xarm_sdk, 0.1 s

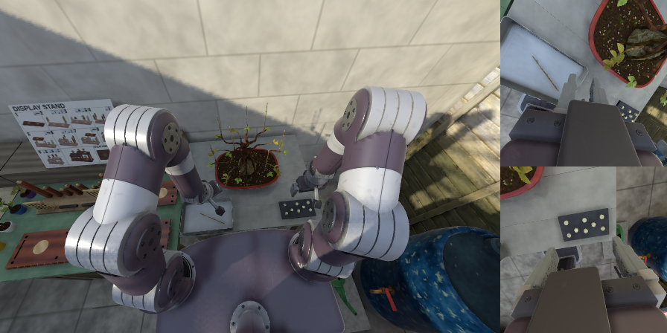R 303 -283 209, 12 -5 -99, -1 -100 5, 94. L 361 87 190, 41 -14 -90, 33 -90 29, 26. Base. Camera 11 -11 886, 55 -8 -83, -15 -99 0
right.set_servo_cartesian([302.8, -282.8, 208.8, 177.1, -7.2, -0.4])
right.set_gripper_position(850)
left.set_servo_cartesian([361.5, 87.5, 190.4, 162.2, -18.6, 25.8])
left.set_gripper_position(238)
base.move(0.0, 0.0, 0.0)

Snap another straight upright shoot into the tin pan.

right.set_servo_cartesian([302.7, -283.0, 208.9, 177.1, -7.2, -0.4])
left.set_servo_cartesian([381.2, 88.4, 209.1, 162.8, -25.1, 18.6])
base.move(-0.1, 0.0, 0.0)
